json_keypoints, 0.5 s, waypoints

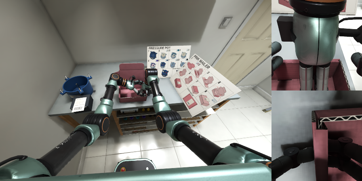R 615 -107 811, 0 10 -100, -6 99 10, 4, tips 0 -9 128, 12 12 130, -12 12 129. L 611 -90 900, -4 -91 -42, -100 3 3, 101, tips 0 60 146, 12 -58 147, -12 -58 147. Base. Head -3 48. Camera 133 -3 1421, 67 -3 -75, -5 -100 0
{"right": {"points": [615.7, -119.1, 930.0, 616.2, -119.1, 809.4, 614.7, -95.2, 811.8], "thumb": [0.0, -9.1, 128.3], "index": [11.5, 11.9, 129.7], "middle": [-11.5, 12.0, 129.4]}, "left": {"points": [616.0, 18.5, 950.2, 551.1, -88.6, 901.7, 671.8, -91.8, 897.6], "thumb": [0.0, 59.5, 145.6], "index": [11.5, -58.3, 146.8], "middle": [-11.5, -58.3, 147.0]}, "base": [0.0, 0.0, 0.000], "head": [-0.051, 0.839]}

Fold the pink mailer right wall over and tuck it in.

{"right": {"points": [615.9, -119.9, 929.8, 616.3, -117.4, 809.4, 615.0, -97.5, 811.5], "thumb": [0.0, 1.9, 120.3], "index": [11.5, 3.9, 125.7], "middle": [-11.5, 3.0, 125.4]}, "left": {"points": [617.6, 16.5, 938.3, 552.8, -90.7, 889.7, 673.4, -93.8, 885.7], "thumb": [0.0, 59.6, 145.6], "index": [11.5, -58.9, 146.9], "middle": [-11.5, -58.2, 147.1]}}
